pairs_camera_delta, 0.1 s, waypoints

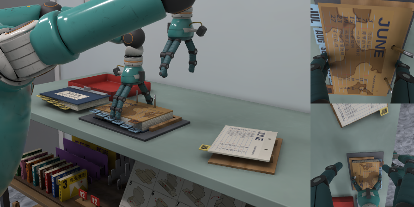R 72 -97 1109, -1 96 27, -65 20 -73, 115, tips 0 -57 146, 12 96 135, -12 56 147. L -71 20 1247, -2 96 28, 65 -20 74, 126, tips 0 83 141, 12 -83 142, -12 -82 142. Base. Camera 406, 1 -96 -28

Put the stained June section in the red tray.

R: position x=+1 y=+1 z=+0 grip=-1 thumb thumb_x=+0 thumb_y=+0 thumb_z=+0 index index_x=+0 index_y=+0 index_z=+0 middle middle_x=+0 middle_y=+0 middle_z=+0 | L: position x=+0 y=+0 z=+0 thumb thumb_x=+0 thumb_y=-8 thumb_z=+4 index index_x=+0 index_y=+6 index_z=+3 middle middle_x=+0 middle_y=+7 middle_z=+3 | base forward=+0 left=+1 turn_left=+0.0
